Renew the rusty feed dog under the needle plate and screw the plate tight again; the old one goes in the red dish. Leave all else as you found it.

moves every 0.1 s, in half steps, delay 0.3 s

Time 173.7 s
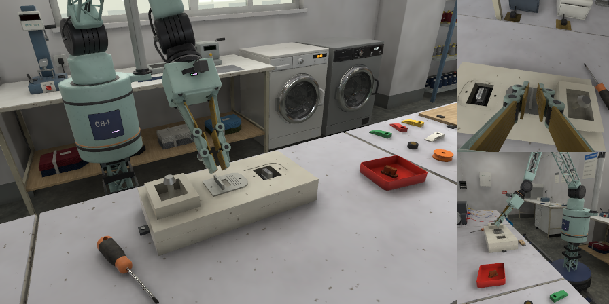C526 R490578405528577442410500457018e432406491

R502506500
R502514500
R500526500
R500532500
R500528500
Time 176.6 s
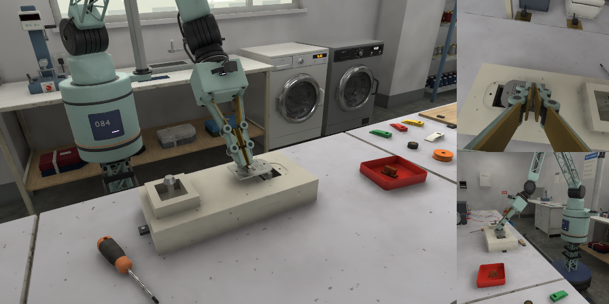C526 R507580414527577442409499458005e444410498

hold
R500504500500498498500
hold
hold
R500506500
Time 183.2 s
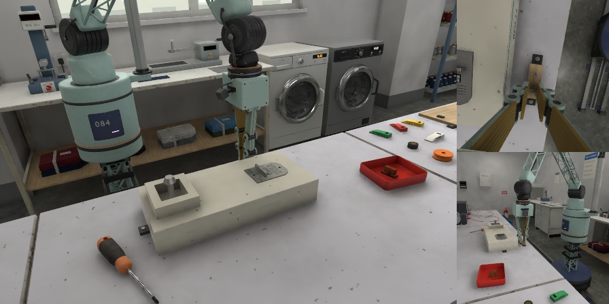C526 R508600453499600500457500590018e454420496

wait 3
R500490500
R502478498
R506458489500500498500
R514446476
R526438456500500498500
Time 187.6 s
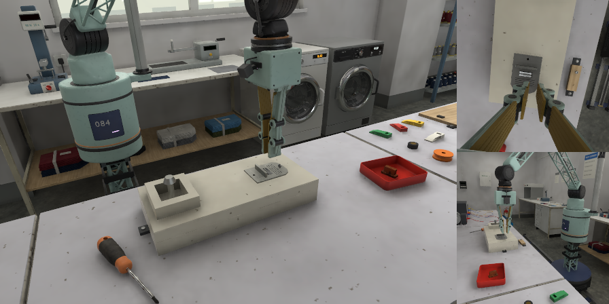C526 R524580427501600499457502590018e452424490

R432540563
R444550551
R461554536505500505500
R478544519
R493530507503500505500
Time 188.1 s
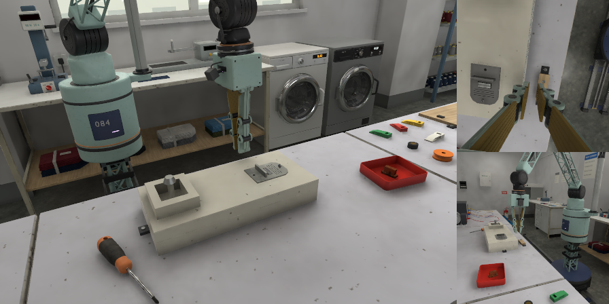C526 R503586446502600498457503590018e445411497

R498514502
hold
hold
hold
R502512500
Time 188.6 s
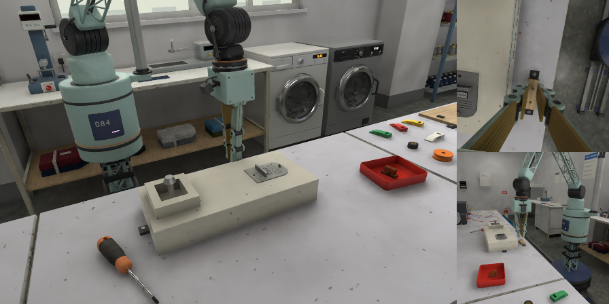C526 R499595449500600500457500590018e447414495

R500522500
R500526498
R500520500
R500512500
hold
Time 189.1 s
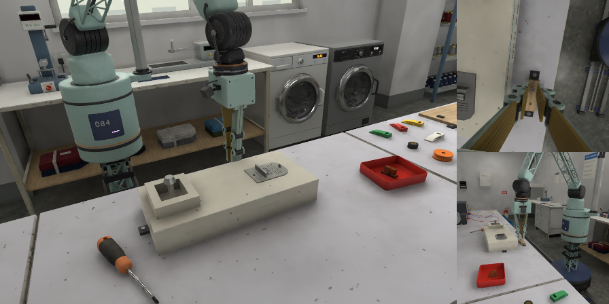C526 R499598449500600500457500590018e448416494

hold
R502500500500500500482
hold
R500500500
hold
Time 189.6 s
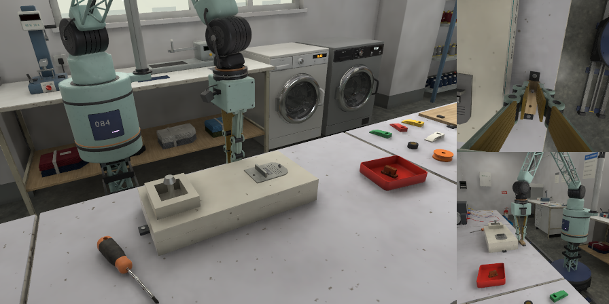C526 R499600449500600500457500590018e449418493

hold
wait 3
R500490500
R500478498
R504458489498500498500
R508446475
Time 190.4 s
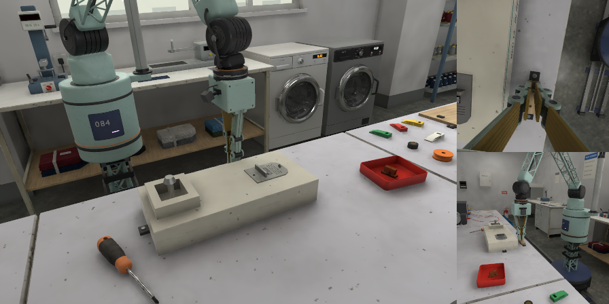C526 R499600449500600500457500590008e449418493

R515438452
R522438431
R527448417
R528456410
R531470408
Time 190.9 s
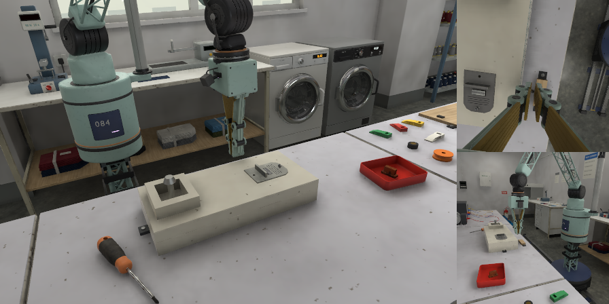C526 R502586442501600499457501590008e444413495

R528484412
R523508429498500500500
R517526450
R509532473
R502528490
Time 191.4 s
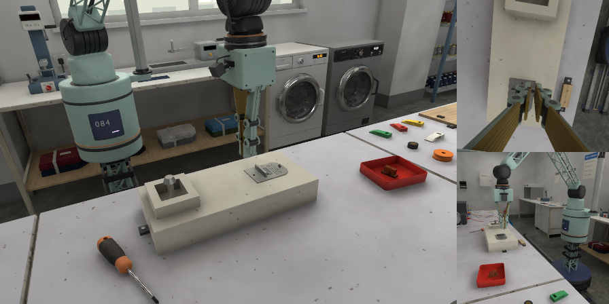C526 R509577419500600501457499590008e444419486

R498518500498500500500
hold
hold
hold
R502510500
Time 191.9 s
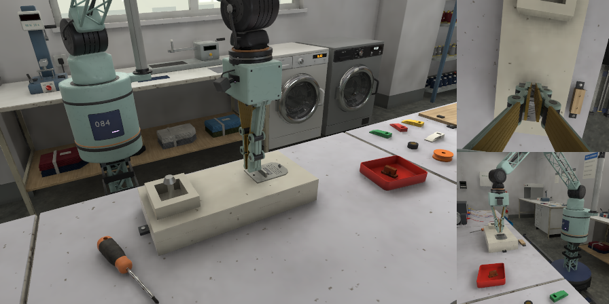C526 R511584414500600500457500590008e446426481

R502518502
R502520500
R500512500
R500508500
R500508500
hold
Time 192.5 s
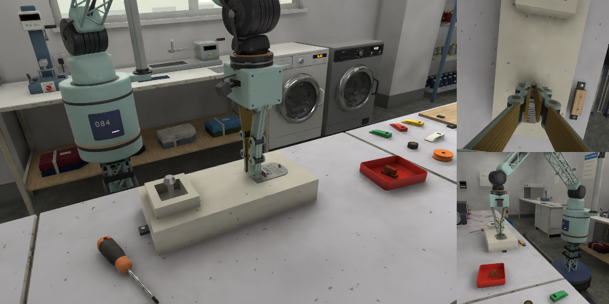C526 R511586414500600501457499590008e447428480

R500502500
hold
hold
R500502500500500500510
R500502500500500500505
hold
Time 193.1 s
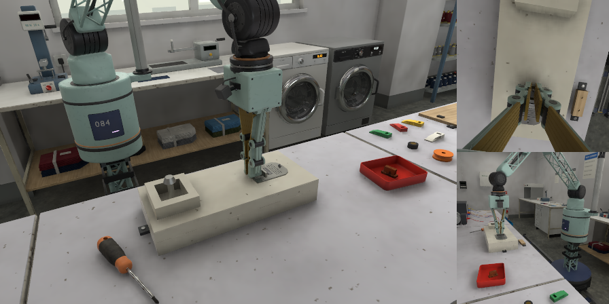C526 R511588414500600500457499590008e447428480

hold
hold
hold
R500488500
R498474500498500500537
R494456497496498499500
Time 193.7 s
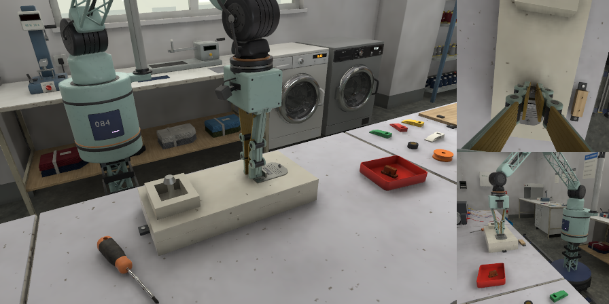C526 R511588414500600501457499590013e447428480

R487448494494494497500
R472442485490486498500
R459446481484478499500
R457454480482472501500
R457464480481468503500
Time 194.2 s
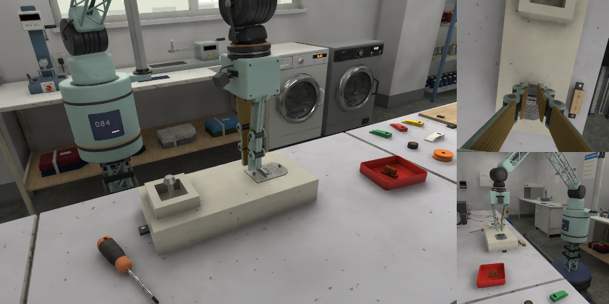C526 R510580414501600498455502589026e444422483

R457472478481468505500
R455476478481468505500
R455478478483468505500
R454482476483466507500
R452484475483466507500
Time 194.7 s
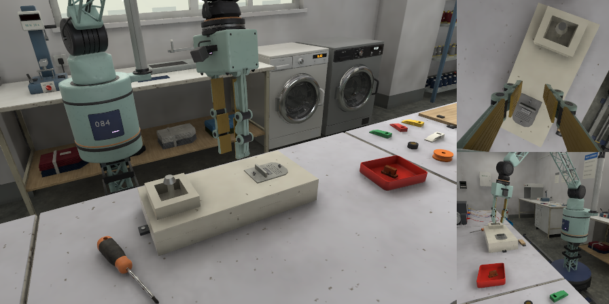C526 R498569408504598483434515573050e434409489

R451486477483466505500
R450488475485468505500
R448492474485468505500
R448494473487466506500
R446496474487466506500
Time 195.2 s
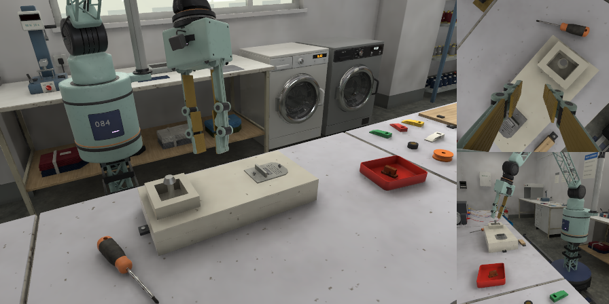C526 R486564402508595469414522546050e425400492

R444500472487466506500
R444500472487466506500
R442504469487466506500
R444510470487466506500
R444512470487466504500
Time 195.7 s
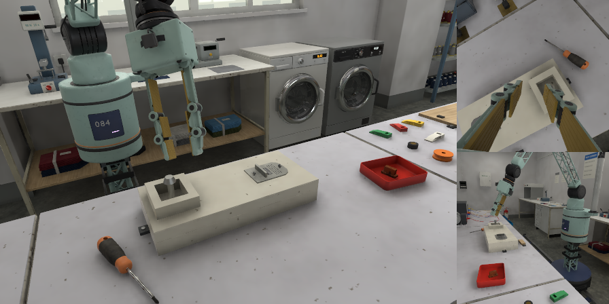C526 R471563395515591460403522513050e414396491

R445512468487468504500
R444516470487468506500
R447518468485468505500
R447522468483468505500
R445526466483466505500
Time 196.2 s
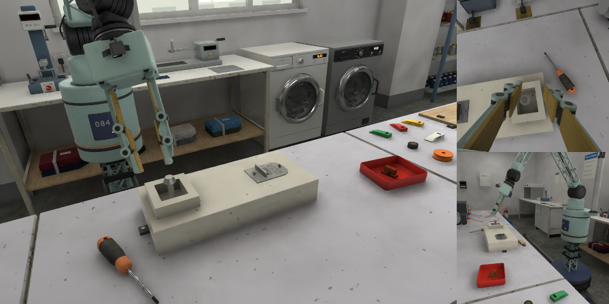C526 R456565388525586456404517479050e403396484

R449532469483466505500
R451536469483468503500
R451544465484468501500
R454554463486470501500
R465562465490476500500
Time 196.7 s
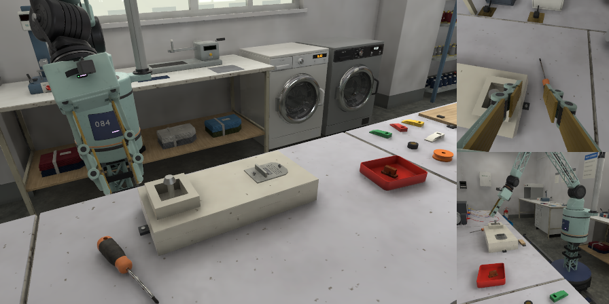C526 R442572380535581453415507448050e392400473

R479564472496484499500
R491552480
R500534488500498500500
R505516497
hold
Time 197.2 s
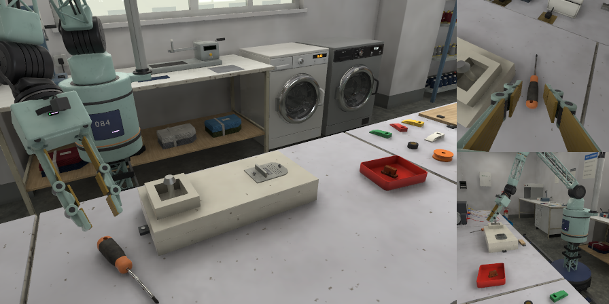C526 R432586371546577455430500428050e382414456

hold
hold
R502510498
R506520499500502500500
R511536496
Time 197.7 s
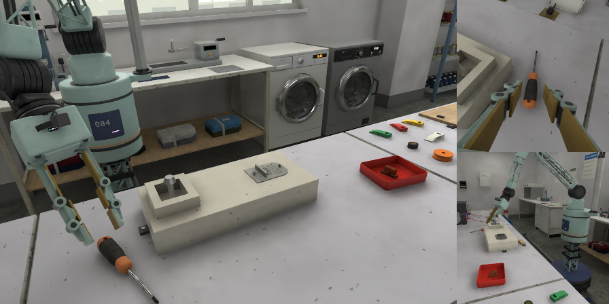C526 R432591369547577456431500428050e382418453

R514546492500504500500
R510542492
R505526495
R500510498
hold
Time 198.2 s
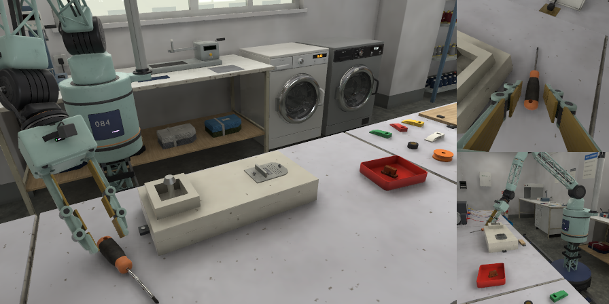C526 R434598368546577456430501429050e385424449

hold
R500500500500500500460
R500500500500500500460
R500500500500500500460
R500500500500500500460
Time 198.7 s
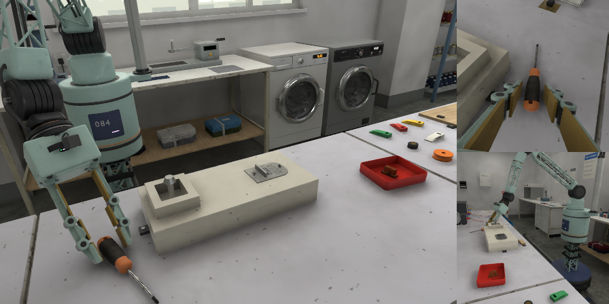C526 R435602367546577455429500429050e386427447

R500500500500500502464
hold
hold
hold
R500490500
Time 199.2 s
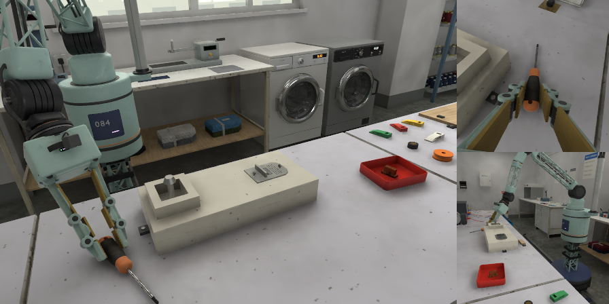C526 R435602367545577455429500429033e386427447

R502476502498500500500
R503456507
R506440513498502500500
R512426533499502504500
R521418552499504506500
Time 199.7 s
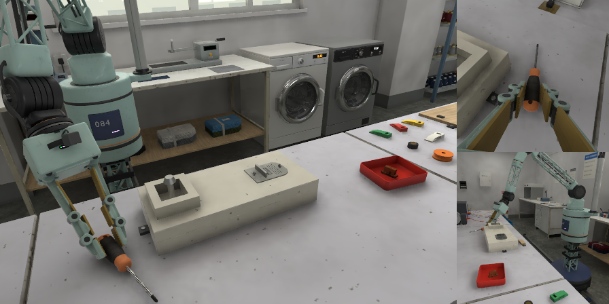C526 R435599368545577455429500429033e386425449

R527418566503506509500
R531424575506508511500
R535430579508508512500
R536434582508508510500
R538438584511508508500
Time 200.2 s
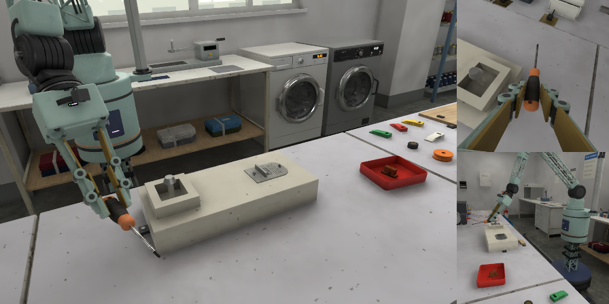C526 R439580378541578452427496432033e390407465

R539440588511508508500
R539448592513508508500
R540454594513508506500
R542460595513508506500
R545470601513506506500
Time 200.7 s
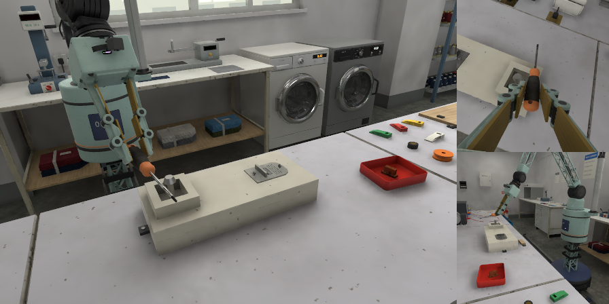C526 R449562399530584455422494438033e397389490

R548480606513506508500
R551482604515508509500
R550490606516508511500
R551496604521508510500
R554502599523508508500
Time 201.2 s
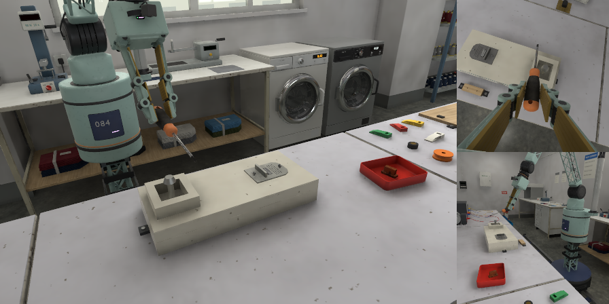C526 R459551423521590462418496443033e401379512

R553508593525508507500
R554516587527510507500
R555524577529512507500
R553536566531510508500
R549546555527508507500
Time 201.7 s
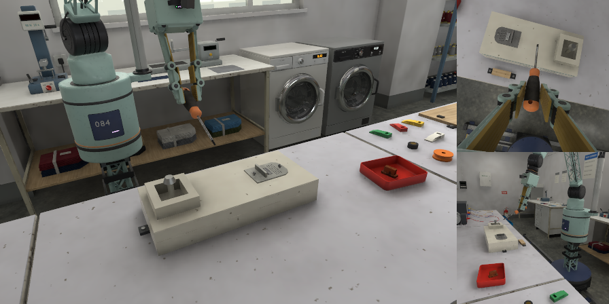C526 R473549449510596475414496450033e409377523

R538554535522504504500
R527556519514502502500
R516546503508500499500
R509532497
R503516496500500498500
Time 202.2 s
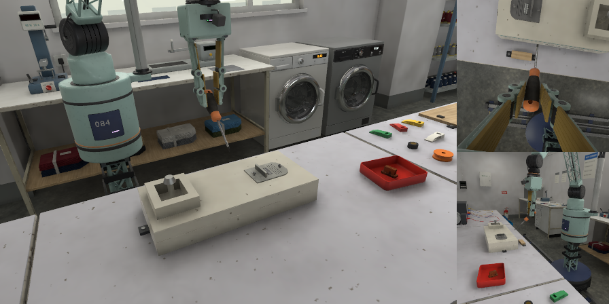C526 R485559465500600496410499457033e424386518

hold
hold
R503498492
R509498483
R513492474
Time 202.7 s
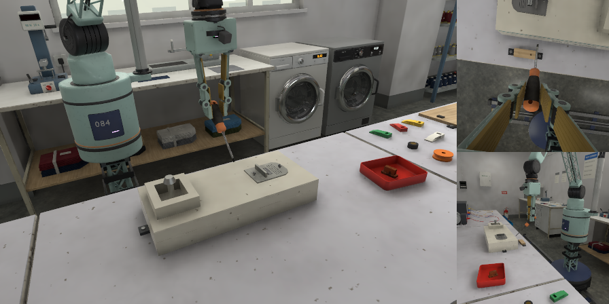C526 R488566465500600500410500457033e429391513

R516484466
R519472461
R522466455
R523468451
R525472450
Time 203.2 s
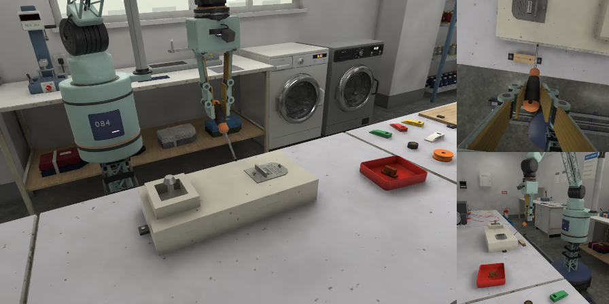C526 R490564460500600501410500457033e430392511

R526476448
R526480448
R523488451
R519494461
R513494472
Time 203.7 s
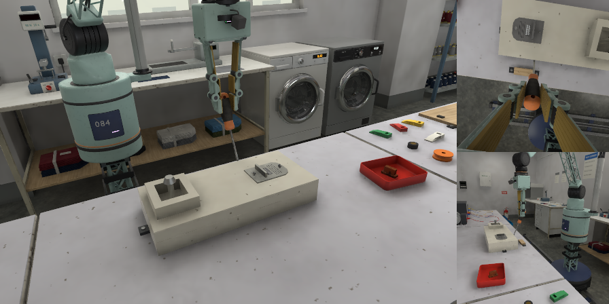C526 R496556448499600501410500457032e430395507

R510496479
R507498485
R506500487496500499500
R506500489
R506500491
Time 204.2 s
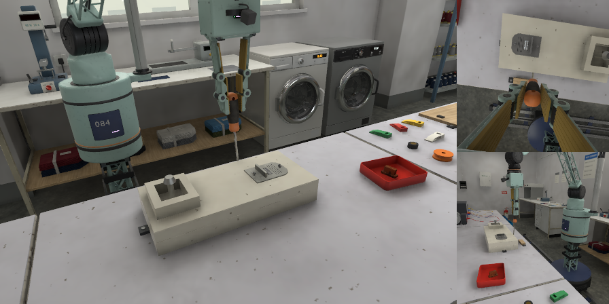C526 R500554438500600501410500457031e432398502

R503498494
hold
hold
R498500502
hold
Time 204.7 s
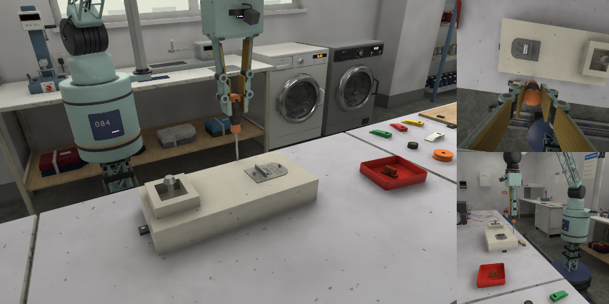C526 R502554436499600501410500457031e433400501

hold
hold
hold
R499500506502496500500
R496498509502492500500
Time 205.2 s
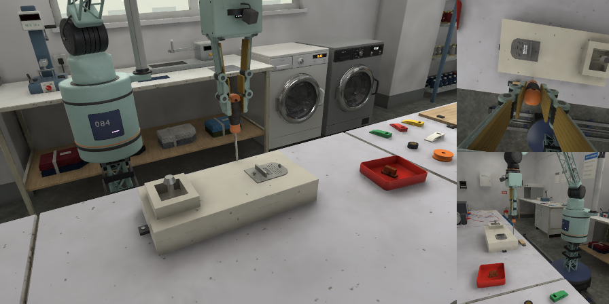C526 R501554436500600499410500457031e432399502

R496492509500484500500
R497484506500478500500
R500478502500470500500
R500474500502466500500
R500470500502464500500
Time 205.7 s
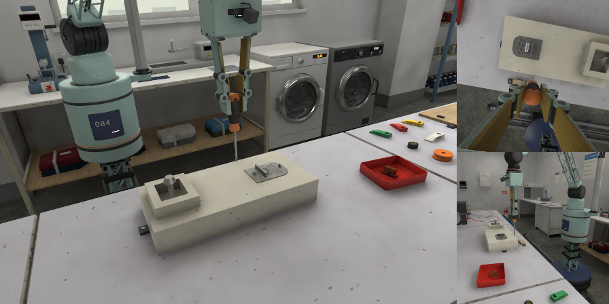C526 R501553437500600500413500451031e432398503

R500470498500464500500
R500472500500464500500
R502474498500464500500
R506480491500464500500
R509488481500464500500
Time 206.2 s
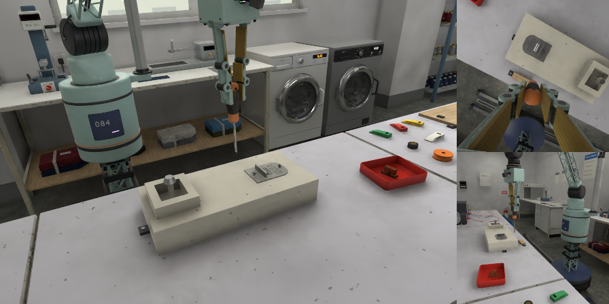C526 R501546437500600500432500427031e430396505

R513496472500464500500
R514500468500464500500
R516500466500464500500
R516500468498464500500
R514500468498464500500
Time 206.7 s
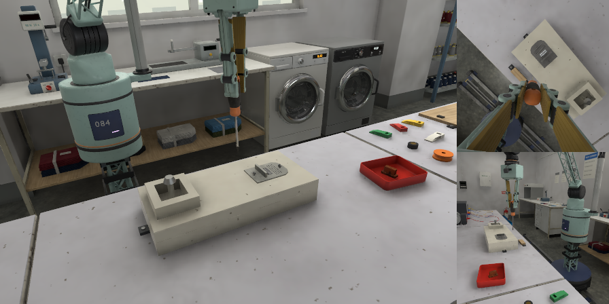C526 R503542434500600500460500408031e430396504

R514500468498464500500
R516500466498464498500
R518502469500464498500
R516500468500464500500
R516498468498464500500
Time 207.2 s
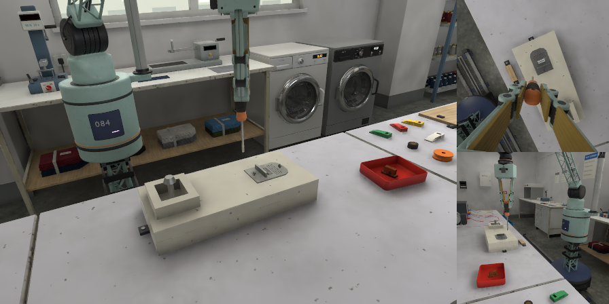C526 R507542425499600501494501400031e433402498

R513500470498464498500
R513500472498464498500
R509504481498466498500
R503506494498470500500
R500504500498478500500
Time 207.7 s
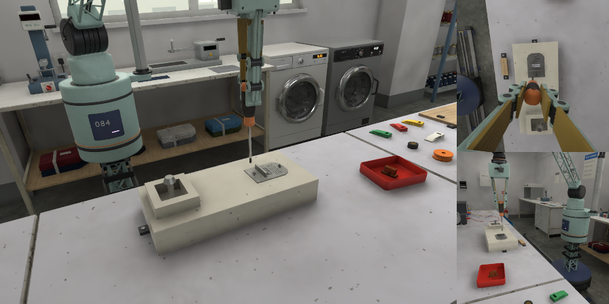C526 R511542417499600501528501404031e436408492

R500500500500480500500
R500502500500460500500
R500504500500434500500
R500502502500420500500
R500502500500418500500
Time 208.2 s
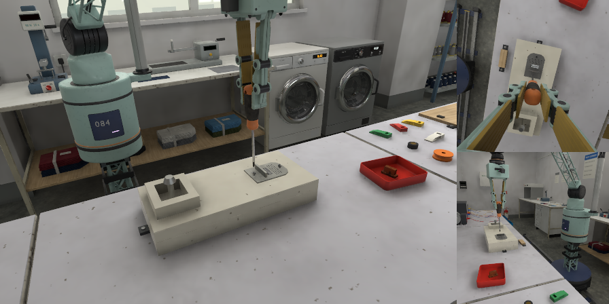C526 R512543414500600500551500414031e437409491

R500502500500418500500
R500504500500418500500
R500504502500418500500
R500502502500418500500
R500502500500418498500
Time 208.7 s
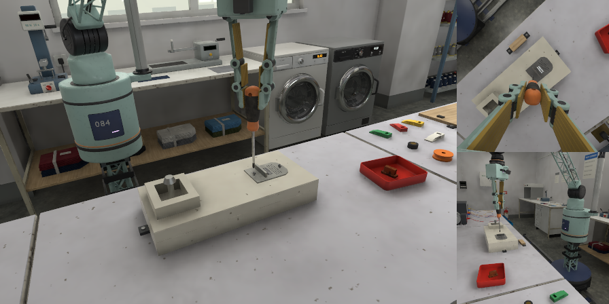C526 R512543415500600500595500467031e437409491

R500502500500418500500
R500502500500436500500
R500500502500470500500
hold
hold
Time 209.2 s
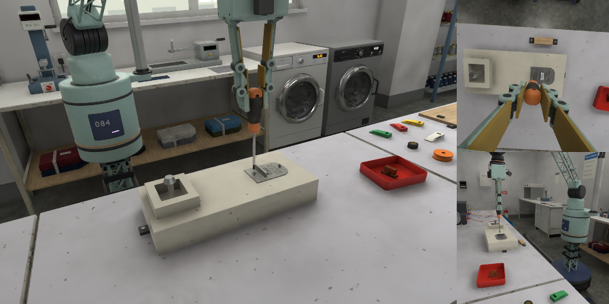C526 R512545415500600500591500542031e437409491

R500500500500500500500
hold
R500504500
R500508500
R502510498
R502508498
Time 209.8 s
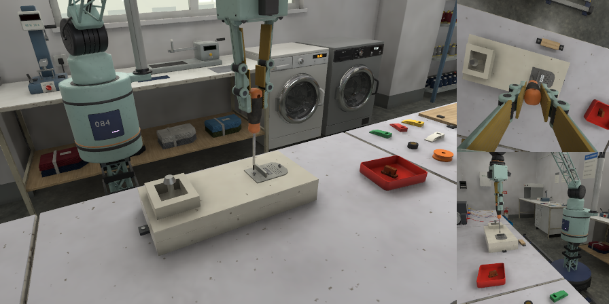C526 R512545415500600500584500554031e437409491

R500506500
R500506502
R500506500
hold
R500506498
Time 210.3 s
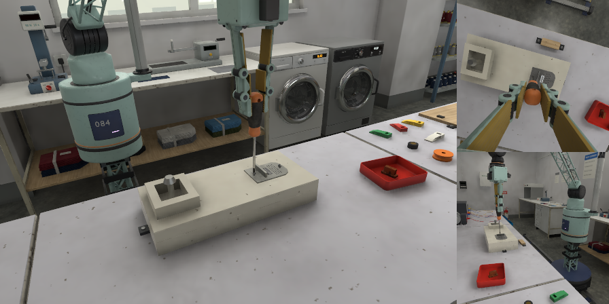C526 R512547415500600500584500554031e438410491

hold
hold
R500506500500534500500
R500506500500568500500
R500504500500582500500
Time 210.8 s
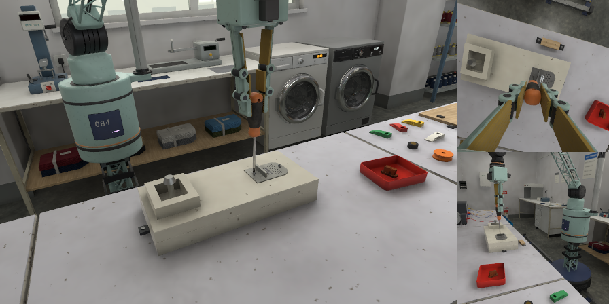C526 R512547415500600500584500554031e438411490

R500504500500584500500
R500504498500584500500
R500504498500584500500
R500504498500584500500
R500504500500584500500
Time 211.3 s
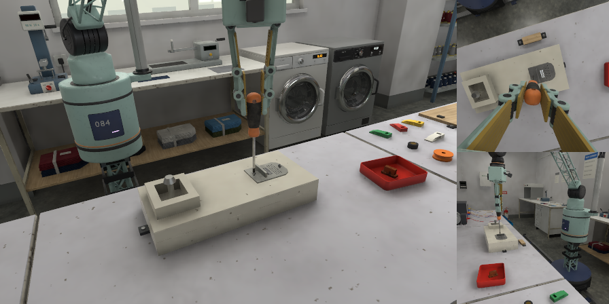C526 R512547415500600500600500495031e438410491

R500504500500584500500
R500504500500582500500
R500504500500582500500
R498504500500584500500
R498504500500584500500
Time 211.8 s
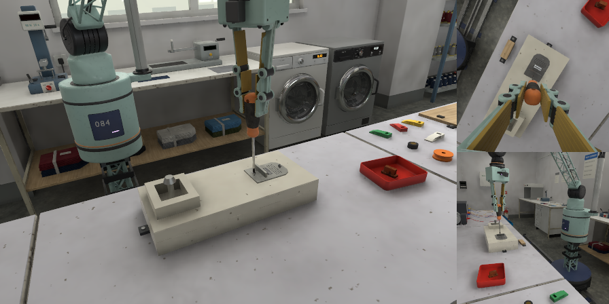C526 R512547414500600500568500426031e438411490

R498504500500584500500
R500504500500584500500
R500504500500584500500
R500504500500584500500
R498504500500584500500
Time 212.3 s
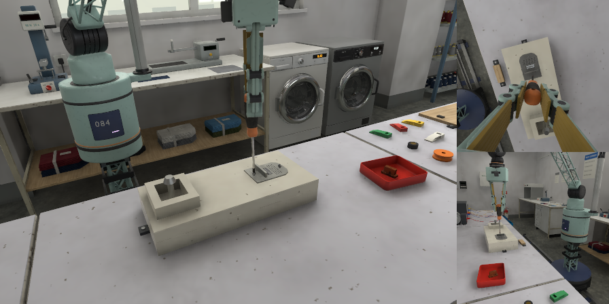C526 R512547414500600500498500400031e438411490

R498504500500584500500
R498504500500584500500
R500504500498584500500
R500504502498584500500
R500504502500584500500
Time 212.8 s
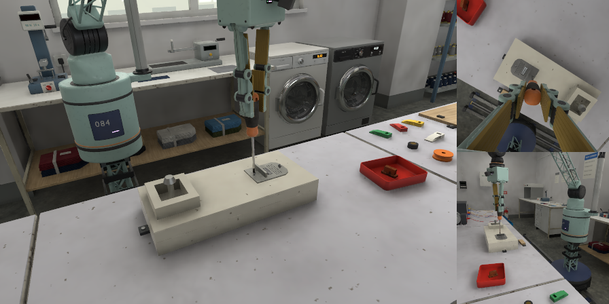C526 R512547414500600500428500430031e438411490

R500504500500584500500
R500504500500584500500
R500504500500584500500
R500504500500584500500
R500504500500584500500
